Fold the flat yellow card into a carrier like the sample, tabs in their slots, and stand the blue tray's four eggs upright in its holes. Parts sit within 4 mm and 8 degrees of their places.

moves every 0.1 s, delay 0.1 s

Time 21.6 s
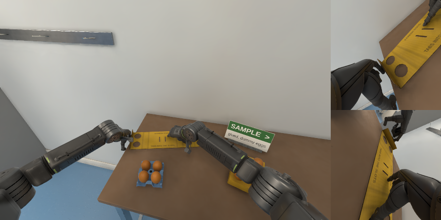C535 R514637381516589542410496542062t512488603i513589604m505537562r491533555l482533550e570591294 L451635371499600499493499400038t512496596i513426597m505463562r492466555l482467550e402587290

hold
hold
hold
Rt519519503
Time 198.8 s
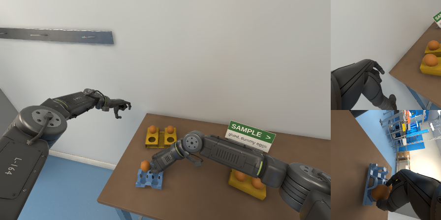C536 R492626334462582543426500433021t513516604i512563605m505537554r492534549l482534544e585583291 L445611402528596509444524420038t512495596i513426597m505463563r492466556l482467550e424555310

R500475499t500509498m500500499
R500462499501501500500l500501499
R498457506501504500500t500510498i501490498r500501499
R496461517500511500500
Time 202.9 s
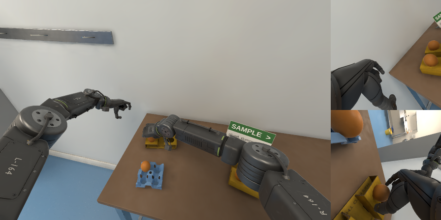C536 R483625373505584555400501507035t513507605i512572605m505537558r492534551l482534546e559575301 L445611402528596509444524420038t512495596i513426597m505463563r492466556l482467550e424555310

Rr500499503
Rm500500501r500500502l500500501
Rl500500501
Rr500501501l500500501
hold
Rr500500501
hold
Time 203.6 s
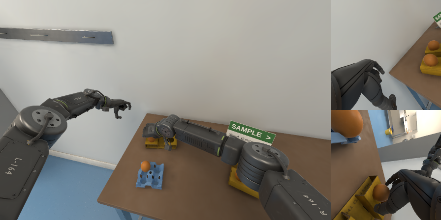C536 R483625373505583555400501507035t513507605i512572605m505537562r492534555l482533550e559575301 L445611402528596509444524420038t512495596i513426597m505463563r492466556l482467550e424555310

R501499498
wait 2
R501484498t499499500
R501469496
R500458489t500499500e511478505
R499458477
R498464461
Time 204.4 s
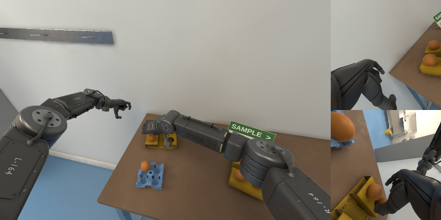C536 R483620373505583555400501507036t512506605i512572605m505537562r492534555l482533550e562572301 L445611402528596509444524420038t512495596i513426597m505463563r492466556l482467550e424555309

R496473447501499500500
R496484438
R495494434501499500500
R495505435
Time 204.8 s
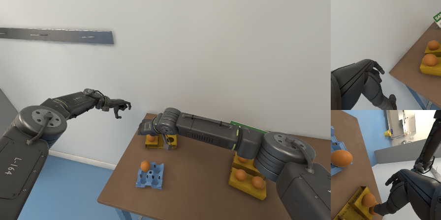C536 R482608358504583556400501506036t513506605i512572605m505537562r492534555l482533550e570567301 L445611402528596509444524420038t512495596i513426597m505463563r492466556l482467550e424555310

R495513438501500501500
R496519447
R497520458
R498515474
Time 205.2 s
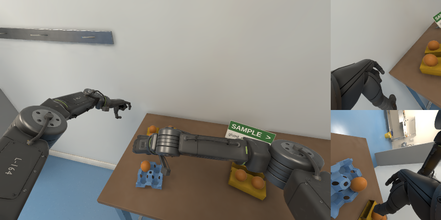C536 R480611338504582557400500506036t513506605i512572605m505537562r492534555l482533550e575573299 L445611402528596509444524420038t512495596i513426597m505463563r492466556l482467550e424555310

R499508486500499500500e500504499
hold
hold
hold
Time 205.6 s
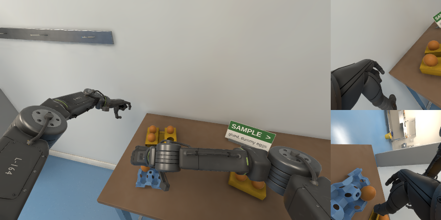C536 R479614332503582557400500506036t513506605i512572605m505537562r492534555l482533550e575576298 L445611402528596509444524420038t512495596i513426597m505463563r492466556l482467550e424555310

hold
R501509500
R501518500t500502500i500498500
R501525501
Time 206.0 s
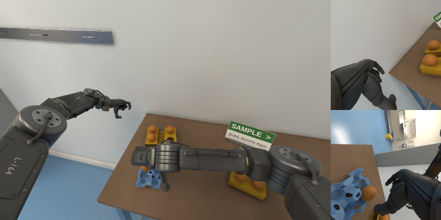C536 R479616332503582557400500506036t513506605i512572605m505537562r492534555l482533550e575576298 L445611402528596509444524420038t512495596i513426597m505463563r492466556l482467550e424555310

R501526502t500507500i501493500m500500499r500500499l500500499
R501522503t500499500i500499500m500500501r499500500l500500501
R501518502t500505500i500495500m500499500l501500500
R501511501t500499500i500502500m500500501r500500501l500500501
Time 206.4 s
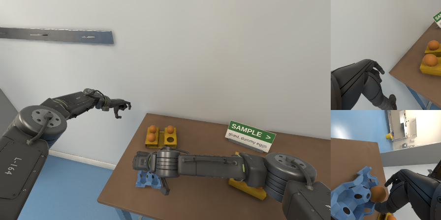C536 R479624333503582557400500506031t513509605i513568605m505537562r491533555l482533550e574580296 L445611402528596509444524420038t512495596i513426597m505463563r492466556l482467550e424555310

hold
Rt500499500
R501500499t500503500i500497500
Rt500509500i500490500
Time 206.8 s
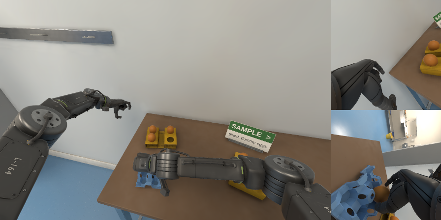C536 R479626334503582557400500505031t513509605i513569605m505537563r492533556l482533550e574582296 L445611402528596509444524420038t512495596i513426597m505463563r492466556l482467550e424555310

Rt500502500i500498500
Rt500508499i500494499m500500498r500500499l501500499
Rt501512498i501490498m500500497r500500497l501500498
Rt501513498i501488498
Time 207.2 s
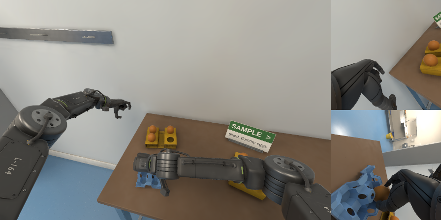C536 R479626334503582557400500505022t513515605i513563605m505537562r492534555l482533550e574582296 L445611402528596509444524420038t512495596i513426597m505463563r492466556l482467550e424555310

Rt501512498i501488498m500500497l501500498
Rt501512498i501488498r500500498l501500498
Rm500500497r500500498
Rr500500498l500500498
hold
Rm500500498r500500498l500500498
hold
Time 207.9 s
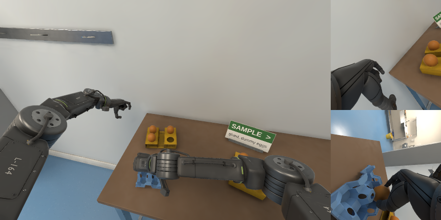C536 R479626334503582557400500505021t513516605i513562605m505537557r492533551l483533546e574582296 L445611402528596509444524420038t512495596i513426597m505463563r492466556l482467550e424555310

hold
Rm500500498r500501498l500501499
hold
R501500500
Rt500513498m500501499r499501499l500501499
hold
R501499499
hold
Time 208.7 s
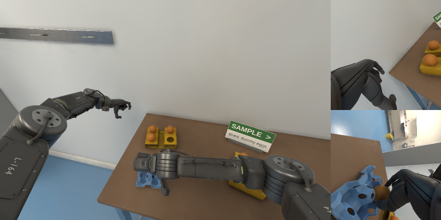C536 R479626334503582557400500505021t512516605i513562605m505538553r491535548l482534543e574582296 L445611402528596509444524420038t512495596i513426597m505463563r492466556l482467550e424555310

hold
R501491499r500501499l500501499
R501482499
R501468499
R502459501500501500500
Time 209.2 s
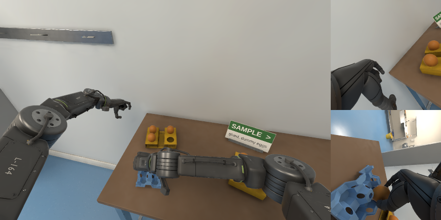C536 R480624334503582557400500506021t512516605i513562605m505538553r491535547l482535543e574581296 L445611402528596509444524420038t512495596i513426597m505463563r492466556l482467550e424555310

R510458512500505500500
R519463526500509500500e507475505
R529473541500513500500e509478503
R535482550500515500500
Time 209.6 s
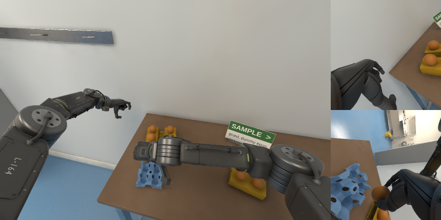C536 R482612337506582557400500510021t512516605i513563605m505538553r491536547l482536542e576574298 L445611402528596509444524420038t512495596i513426597m505463563r492466556l482467550e424555310

R538491555501517500500
R539498556501518500500
R538508554501517500500
R536515551501516500500
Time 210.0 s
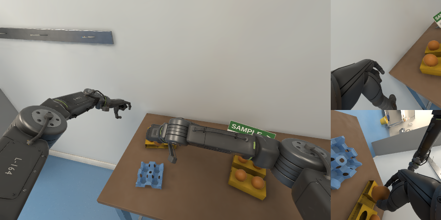C536 R493608355516582555404500527021t512516605i513563605m505538553r491536547l482536542e578569298 L445611402528596509444524420038t512495596i513426597m505463563r492466556l482467550e424555310

R531521543501514500500
R525521533501511500500
R516516520
hold
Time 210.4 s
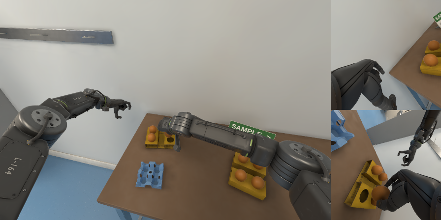C536 R504613370524582551410500543021t512516605i513562605m505538553r491536547l482536542e577572298 L445611402528596509444524420038t512495596i513426597m505463563r492466556l482467550e424555310

R503503502500501500500
hold
hold
hold
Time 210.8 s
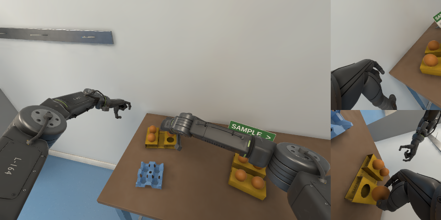C536 R506616373526582551411500545021t512516605i513562605m505538553r491536547l482536542e577573298 L445611402528596509444524420038t512495596i513426597m505463563r492466556l482467550e424555310

R500506497498500500500
R499513496497500500500
R499519496496500500500e493505501
R500520497e494506500
R500517498e495505500
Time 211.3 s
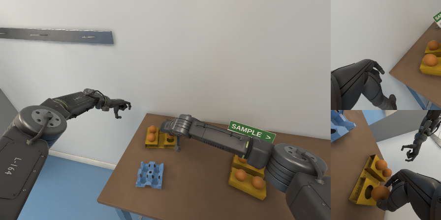C536 R505619372526584549411501545021t512516605i513562605m505538553r491536547l482536542e576574298 L445611402528596509444524420038t512495596i513426597m505463563r492466556l482467550e424555310

R501514498
R501509499
Rt501509498i501491498
Rt500503500i500497500
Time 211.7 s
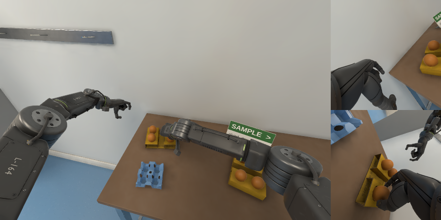C536 R505625372526584548411502545021t512516605i513563605m505538553r491536547l482536542e575576298 L445611402528596509444524420038t512495596i513426597m505463563r492466556l482467550e424555310

Rt500499500i500501500
Rt500499500i500501500
Rt500498500i500502500
Rt500498500i500502500
Rt500494500i500505500m500500501r500499501l500499501
Rt500492500i500507500m500499505r500499503l501497502
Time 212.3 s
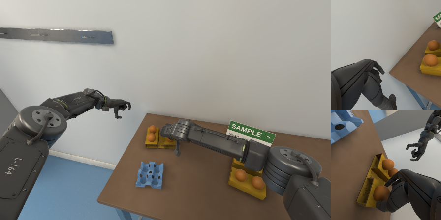C536 R505625372526584548411502545026t512513605i512566605m505538553r491536547l482535542e575576298 L445611402528596509444524420038t512495596i513426597m505463563r492466556l482467550e424555310

Rt500494500m500498506r500499506l500499503
Rm500499506r500499505l501498504
Rm500500505l500500505
Rr500500502
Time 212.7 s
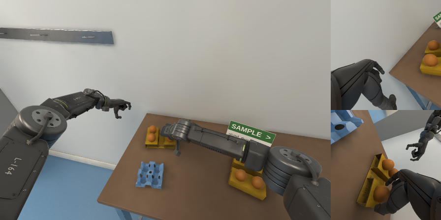C536 R505625372526584548411502545035t512507605i512572605m505536559r492534552l482533546e575576298 L445611402528596509444524420038t512495596i513426597m505463563r492466556l482467550e424555310

Rr500500502
hold
Rr500500502
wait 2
R501485498i500501500
R502470496t500496500i500504500
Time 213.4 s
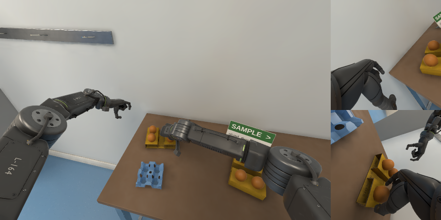C536 R505625372526584548411502545036t512506605i512572605m505536562r492534555l482533549e575576298 L445611402528596509444524420038t512495596i513426597m505463563r492466556l482467550e424555310

R507461488t500492500i500509500
R513460478t501492500
R521466465
R528471455
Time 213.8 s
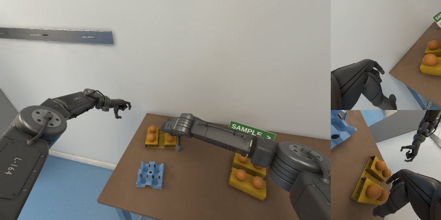C536 R507615369526584548411502545046t512499605i512580605m505536562r492534556l482533549e579572297 L445611402528596509444524420038t512495596i513426597m505463563r492466556l482467550e424555309

R532475448
R534477445499500500500e545488476
R533477445
R532478447
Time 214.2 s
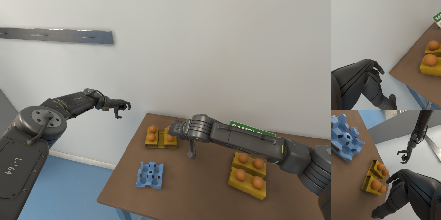C536 R516606354526584548411501545049t513497605i512581605m505536562r492534556l482533549e593568291 L445611402528596509444524420038t512495596i513426597m505463563r492466556l482467550e424555310

R528481453
R523484461
R515490474
hold
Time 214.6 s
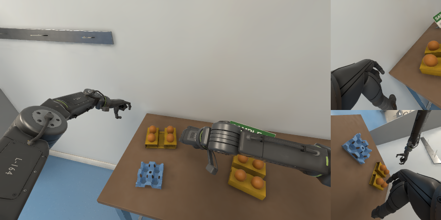C536 R525600340525584548411501545049t513497605i512581605m505536562r492534556l482533549e605565283 L445611402528596509444524420038t512495596i513426597m505463563r492466556l482467550e424555310

hold
R501499498
hold
hold
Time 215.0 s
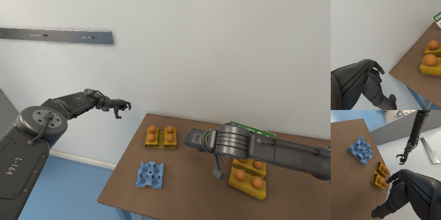C536 R527598336526584547411502545049t513497605i512581605m505536562r492534556l482533549e608564281 L445611402528596509444524420038t512495596i513426597m505463563r492466556l482467550e424555310

hold
hold
hold
hold
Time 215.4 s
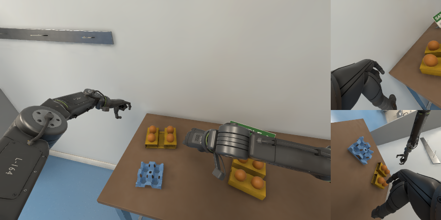C536 R527598336526584547411502545049t513497605i512581605m505537562r492534556l482533549e608564281 L445611402528596509444524420038t512495596i513426597m505463563r492466556l482467550e424555310

hold
hold
hold
hold
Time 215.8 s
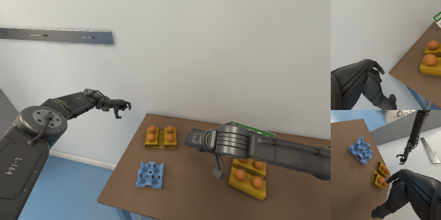C536 R528598336526584547411502545049t513497605i512581605m505537562r492534556l482533549e608564281 L445611402528596509444524420038t512495596i513426597m505463563r492466556l482467550e424555310

done
